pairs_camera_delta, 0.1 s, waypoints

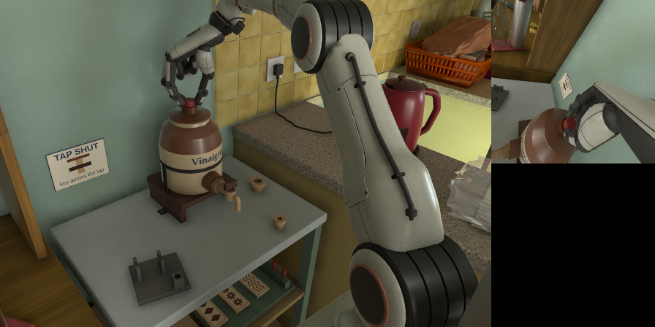R -147 -172 998, -5 85 52, -100 -2 -6, 21, tips 21 45 176, 34 87 178, 8 88 177, -14 60 80, -31 59 72. Base. Camera 699, 4 -86 -52

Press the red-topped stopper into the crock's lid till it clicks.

position x=+0 y=-4 z=-2 rotation rx=-0.3 ry=+0.0 rz=-0.3 grip=-15 thumb thumb_x=+3 thumb_y=+26 thumb_z=-8 index index_x=-2 index_y=-12 index_z=-4 middle middle_x=+0 middle_y=-12 middle_z=-4 ring ring_x=+0 ring_y=+0 ring_z=+0 little little_x=+1 little_y=+0 little_z=+0
